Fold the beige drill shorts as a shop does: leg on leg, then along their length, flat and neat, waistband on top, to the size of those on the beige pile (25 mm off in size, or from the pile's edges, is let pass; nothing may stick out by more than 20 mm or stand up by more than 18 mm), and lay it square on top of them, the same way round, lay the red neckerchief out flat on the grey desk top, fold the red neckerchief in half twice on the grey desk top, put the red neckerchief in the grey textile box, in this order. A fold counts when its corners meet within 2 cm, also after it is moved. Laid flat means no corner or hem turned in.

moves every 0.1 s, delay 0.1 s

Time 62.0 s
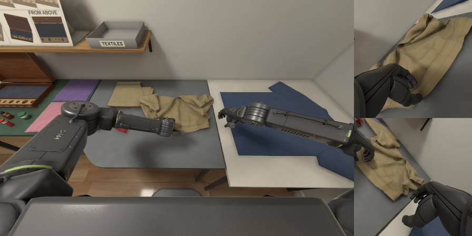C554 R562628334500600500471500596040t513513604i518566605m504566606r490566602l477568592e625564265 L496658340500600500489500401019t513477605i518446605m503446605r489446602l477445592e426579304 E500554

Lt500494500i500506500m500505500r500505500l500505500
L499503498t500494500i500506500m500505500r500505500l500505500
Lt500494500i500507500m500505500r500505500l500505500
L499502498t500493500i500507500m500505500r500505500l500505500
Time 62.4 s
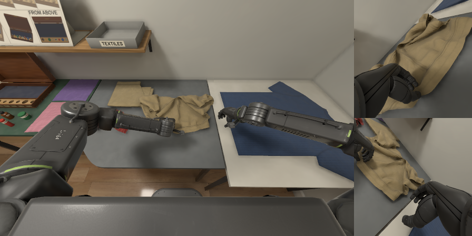C554 R562628334500600500471500596040t513513604i518566605m504566606r490566602l477568592e625564265 L496657340500600500489500401009t513472605i518451606m503451605r489451602l477451592e426579304 E500554

Lt500493500i500508499m500506500r500505500l500505500
Lt500491499i500508497m500506499r500506500l500505500
Lt500491498i499506498m500503499r500507500l501505500
Lt502477491i498512495m501506496
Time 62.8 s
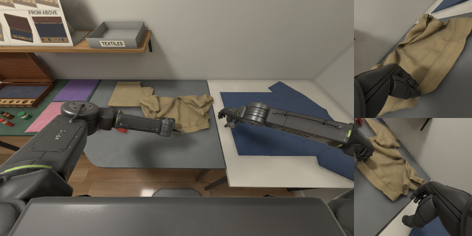C554 R562628334500600500471500596040t513513604i518566605m504566606r490566602l477568592e625564265 L496657340500600500489500401002t513470606i519457606m503455606r489457603l476458592e426579304 E500554

Lt504466483i497518492m501509495
L499502499t505461477i497522489m501510495
hold
Lt505463478
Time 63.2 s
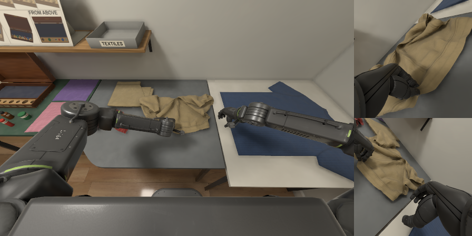C554 R562628334500600500471500596040t513513604i518566605m504566606r490566602l477568592e625564265 L496657340500600500489500401000t513466605i519457606m503457605r489460603l477461592e426579304 E500554

hold
hold
hold
hold
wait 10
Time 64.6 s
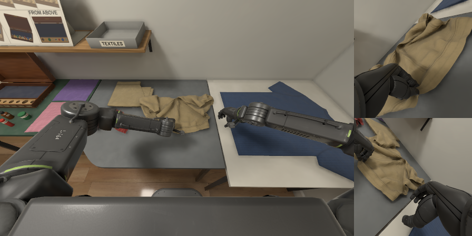C554 R562628334500600500471500596040t513513604i518566605m504566606r490566602l477568592e625563265 L496658340500600500489500401000t511466605i519457606m502458605r489461603l477461592e426579304 E500554

hold
hold
Li496522489
Lm502509495
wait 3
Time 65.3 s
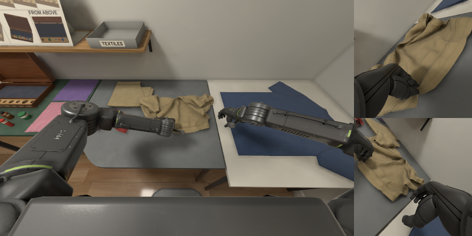C554 R562628334500600500471500596040t513513604i518566605m504566606r490566602l477568592e625563265 L496658340500600500489500401000t512466605i519457606m506457605r489461603l477461592e426579304 E500554

hold
L500502499
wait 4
L499494499
L499485499
L499476499
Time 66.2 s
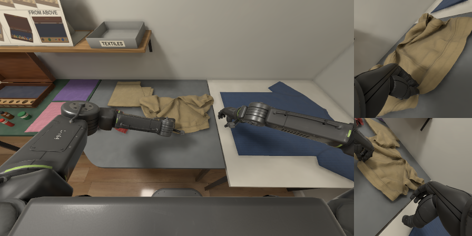C554 R562628334500600500471500596040t513513604i518566605m504566606r490566602l477568592e625564265 L496657340500600500489500401000t512466605i519457606m506457605r489461603l477461592e426579304 E500554

L499471499
L499469498e494481504
L498467498
L498466496500501500500
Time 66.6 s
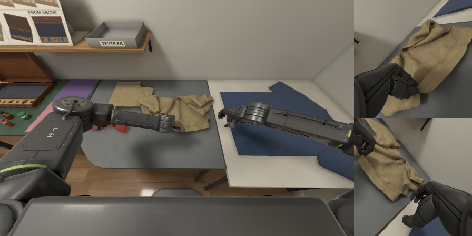C554 R562628334500600500471500596040t513513604i518566605m504566606r490566602l477568592e625563264 L495647339500600500489500401000t513466605i519458606m507456605r489461603l477461592e423572305 E500554

L496465495500502501500
L495465494500503501500
L495466493500504500500e488478499
L495468492500504500500e487479498
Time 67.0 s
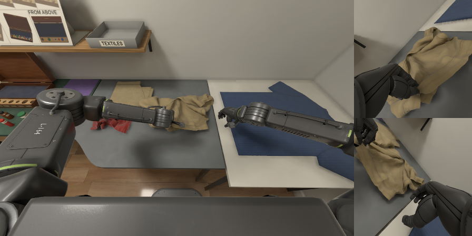C554 R562628334500600500471500596040t513513604i518566605m504566606r490566602l477568592e625563264 L495636338500600500487500401000t513466605i519458606m507456605r489461603l477461592e420567305 E500554

L494469491500504500500e487481497
L494472491500504500500e489482497
L495475492500504500500
L496483494500503500500
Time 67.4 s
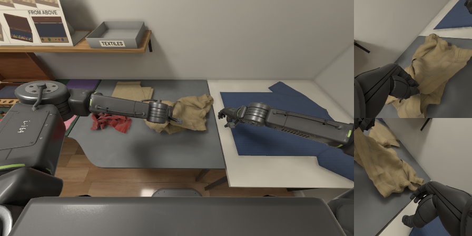C554 R562628334500600500471500596040t513513604i518566605m504566606r490566602l477568592e625563264 L493625335500600500482500402000t513466605i519458606m507456605r489461603l477461592e415560304 E500554

hold
hold
hold
hold
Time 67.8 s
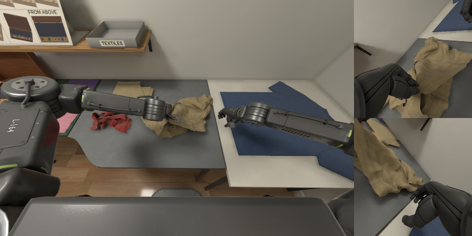C554 R562628334500600500471500596040t513513604i518566605m504566606r490566602l477568592e625563264 L492621334500600500480500402000t513466605i519458606m507456605r489462603l477461592e414557303 E500554

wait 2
L502507497
L504514495
L506521494500499500500
L507524493
